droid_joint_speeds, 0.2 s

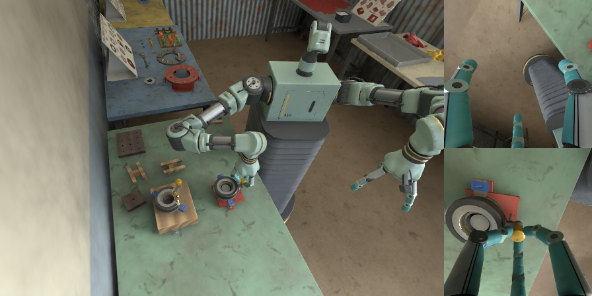R joints 69 57 -64 137 -139 129 126, 349 -253 78, 0 0 -100, 11 99 0, 18, tips 0 -18 146, 15 9 146, -13 8 146. L joints 122 18 -100 68 -106 126 -84, 542 109 332, 0 0 -100, 0 -100 0, 142, tips 0 82 147, 71 -41 147, -71 -41 147. Torso joints 343. Base. Camera 899 -445 928, -65 10 -75, 7 99 7

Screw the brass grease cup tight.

[0.00, 0.00, 0.00, 0.00, 0.00, 0.00, 0.00, 1.00, 0.000, -0.097, 0.058, 0.111, 0.074, 0.100, -0.106, 0.070, 0.102, 0.00, 0.00, 0.00, 0.00, 0.00, 0.00, 0.00, 0.00, 0.000, 0.000, 0.000, 0.000, 0.000, 0.000, 0.000, 0.000, 0.000, 0.000, 0.000, 0.000, 0.00]
